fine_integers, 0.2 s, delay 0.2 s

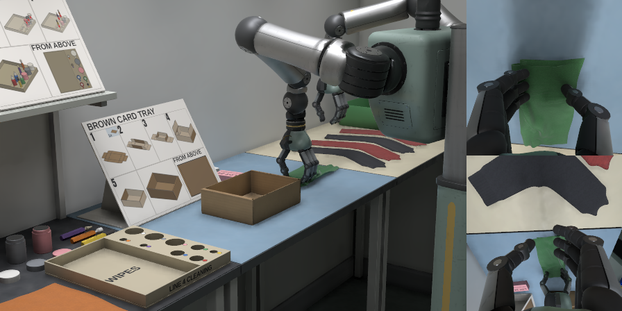R 553 -214 155, 1 1 -100, -98 -22 -1, 30, tips 0 -24 145, 23 23 147, 0 23 146, -23 23 147. L 467 38 20, -4 0 -100, 98 22 -4, 53, tips 0 38 145, 23 -33 146, 0 -33 147, -23 -32 146. Base. Camera -1010 1658 646, 71 -65 -25, -68 -74 -1
55314,-21397,15480,-24387,19538,-39,2989,0,-2447,14520,2303,2298,14653,0,2313,14648,-2303,2313,14664,46720,3826,1996,-19477,-24259,334,5313,0,3777,14481,2303,-3260,14643,0,-3306,14657,-2303,-3193,14611,0,0,0

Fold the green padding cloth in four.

55361,-21419,15450,-24398,19545,-41,3009,0,-2429,14514,2303,2335,14643,0,2244,14637,-2303,2243,14653,46731,3896,1794,-19454,-24232,381,5669,0,4089,14504,2303,-3327,14740,0,-3230,14656,-2303,-3358,14714,4,4,-3
